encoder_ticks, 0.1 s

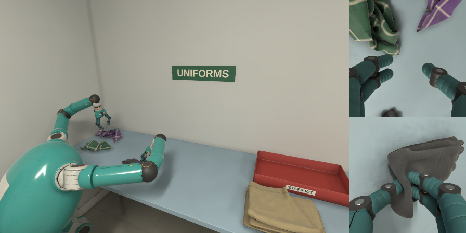R joints 108 67 -64 91 122 -80 -66, 527 -107 42, -22 52 -83, -32 76 56, 1, tips 0 -12 146, 12 6 147, -12 6 147. L joints 126 101 -57 117 -75 108 55, 449 345 201, 23 10 -97, 96 12 25, 40, tips 0 29 146, 12 -28 147, -12 -28 147. Torso joints 303. Base. Camera -22 -1111 735, 60 74 -32, 77 -64 -3
3280,2816,1317,3083,3442,1139,1297,1,0,-12,146,12,6,147,-12,6,147,3486,3196,1400,3377,1196,3273,2678,40,0,29,146,12,-28,147,-12,-28,147,303,0,0,2048

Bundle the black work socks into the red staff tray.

3270,2819,1321,3075,3447,1138,1282,0,0,4,138,12,-7,141,-12,-6,142,3486,3196,1400,3377,1196,3273,2678,40,0,29,146,12,-28,147,-12,-29,147,303,0,0,2048
